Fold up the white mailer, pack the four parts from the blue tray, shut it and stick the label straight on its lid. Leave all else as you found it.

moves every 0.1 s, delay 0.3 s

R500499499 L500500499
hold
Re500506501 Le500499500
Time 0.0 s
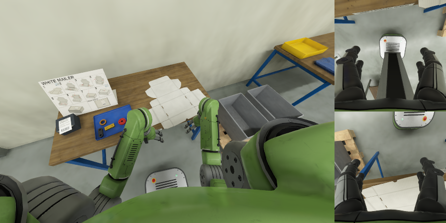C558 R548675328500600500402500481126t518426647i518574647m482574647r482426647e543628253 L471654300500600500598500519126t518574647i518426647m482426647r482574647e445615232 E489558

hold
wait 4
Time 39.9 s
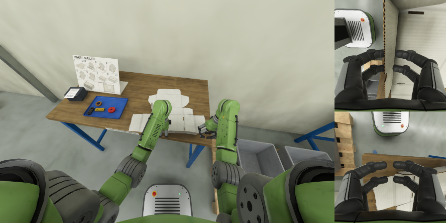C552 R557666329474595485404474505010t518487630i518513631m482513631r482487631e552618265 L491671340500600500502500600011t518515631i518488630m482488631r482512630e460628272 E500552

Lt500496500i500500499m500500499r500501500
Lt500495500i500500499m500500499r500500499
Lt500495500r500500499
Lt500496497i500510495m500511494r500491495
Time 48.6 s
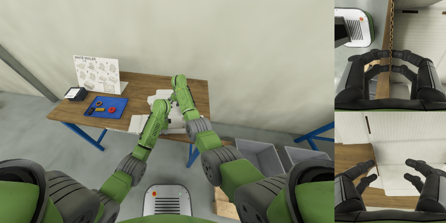C552 R518663395503599517400502503063t519460641i518540641m482540641r482460641e532609310 L491671342501600501501499600000t519507629i518493629m482493630r482508629e461628274 E500552

R529524528514502496500t500511490i500488491m500489491r500511491
R522534521512501497500t499507495i500490496m500490496r500511496
R514532511508500498500t499503499i500490499m500491499r500509499
R507518504504500499500t500502500i500488500m500488500r500512500
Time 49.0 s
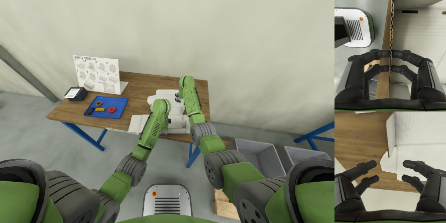C552 R534663408510591540401508506043t519470632i518530632m482530632r482470632e538615308 L491671342501600501501499600000t519507629i518493629m482493630r482508629e461628274 E500552

Rt500503500i500489500m500489500r500511500
Rt500507500i500495500m500495500r500505500
Rt500511500i500496500m500496500r500504500
Rt500501499i500498499m500498499r500502499
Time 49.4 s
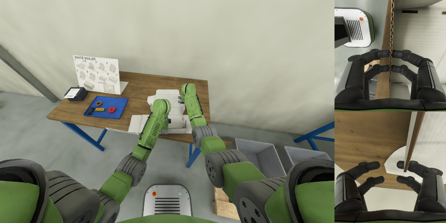C552 R538671411512588546401509507029t518473631i518519631m482519631r482481631e539618306 L491671342501600501501499600000t519507630i518493629m482493630r482508629e461628274 E500552

Rt500503497i500490495m500490495r500510495
Rt500502500i500499500m500499500r500501500
Rt500506501
Rt500502501i500503502m500503502r500497502
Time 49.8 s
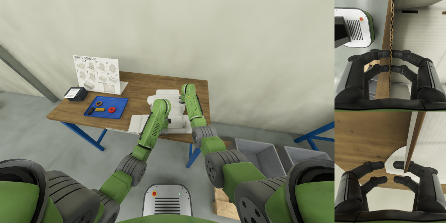C552 R538671411512588546401509507015t518480630i518512629m482512630r482488630e539618306 L491671342501600501501499600000t519507629i518493629m482493630r482508629e461628274 E500552

Rt500505497i500493496m500493496r500507496
Rt500502500i500501500m500501500r500499500
Ri500503501m500502501
R500500497
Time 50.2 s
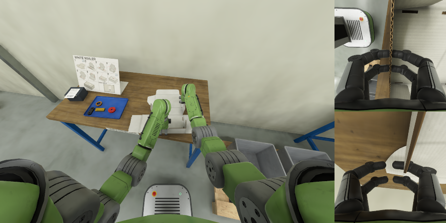C552 R538671411512588546401509507011t518485630i518512630m482513630r482488630e539618306 L491671342501600501501499600000t519507629i518493629m482493630r482508629e461628274 E500552

R500500493500499500500
R499496488500498500500
R499489484
R499483481
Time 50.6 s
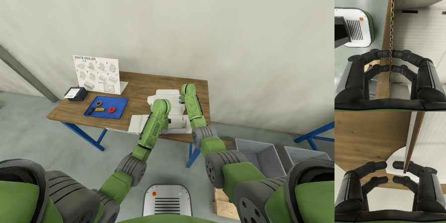C552 R538671411512588546401509507010t518487631i518513630m482513630r482487630e539619305 L491671342501600501501499600000t519507629i518493629m482493630r482508629e461628274 E500552

R499482478
R499484474
R498487471i500499500
R498491468
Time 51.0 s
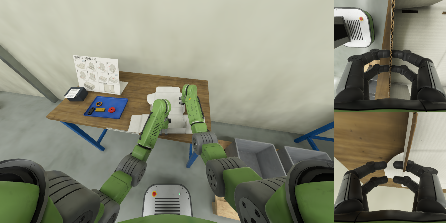C552 R537666404511587547401509506011t518487631i518514631m482513630r482487630e540623300 L491671342501600501501499600000t519508629i518493629m482493630r482508629e461628274 E500552

R499496467
R500501468
R500505471
R500508476
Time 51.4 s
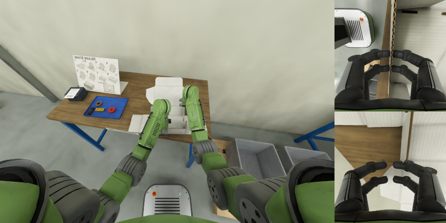C552 R537660391511587548401509506009t518487631i518512630m482513630r482487630e540629289 L491671342501600500502500600000t519508629i518493629m482493630r482508629e461628274 E500552

R500509481i500502501
R500509487
R500508491i500503502
R501507495
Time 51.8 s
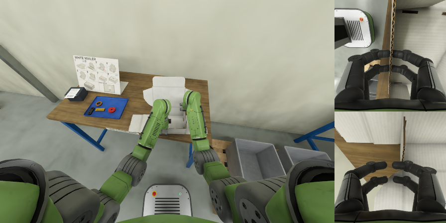C552 R536661383510588547401509506008t518487631i518511629m482513630r482487630e541633283 L491671342501600501502499600000t519508629i518493629m482493630r482508629e461628274 E500552

Ri500504503
hold
Ri500505504
hold
